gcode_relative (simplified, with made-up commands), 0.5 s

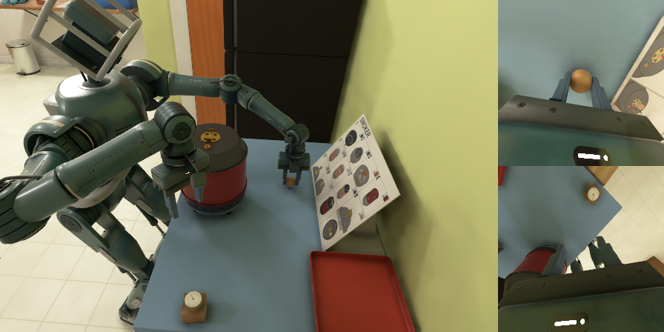R 422 -293 304, 0 0 -100, -50 -87 0, 58. L 623 160 33, 0 0 -100, 98 18 0, 36. Base. Camera 660 -734 803, -17 76 -62, 97 24 2

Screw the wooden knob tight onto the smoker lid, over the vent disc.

T2 G91 G1 X-0.2 Y0.2 Z46.6 A0.0 B0.0 C5.3 S0.3
